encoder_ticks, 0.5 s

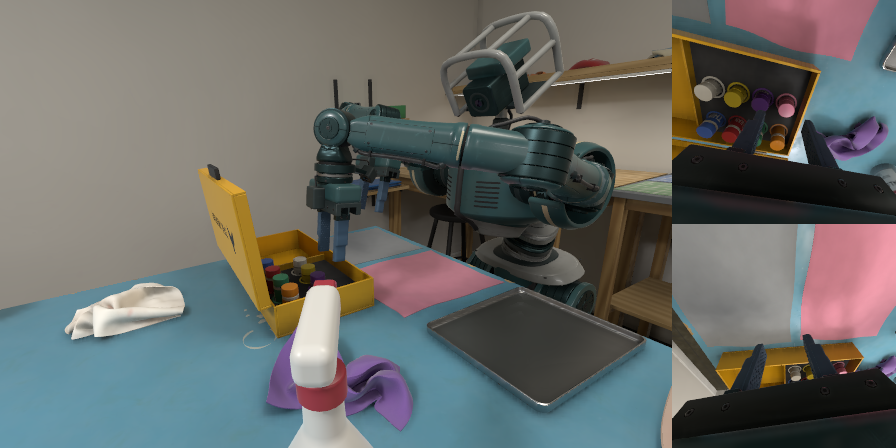R joints 126 31 -98 117 -73 80 -109, 384 -55 131, 28 9 -96, -25 97 2, 50. L joints 109 22 -94 69 -81 95 -130, 569 127 116, 12 1 -99, -6 100 0, 50. Torso joints 260. Base. Camera 792 669 338, -38 -88 -29, -91 41 -6
3485,2398,937,3379,1222,2954,802,50,3284,2300,982,2828,1132,3131,564,50,260,0,0,2048

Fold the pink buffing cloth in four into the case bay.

3469,2177,962,3296,1317,2951,999,50,3295,2386,1013,3071,1202,3163,726,50,260,0,0,2048
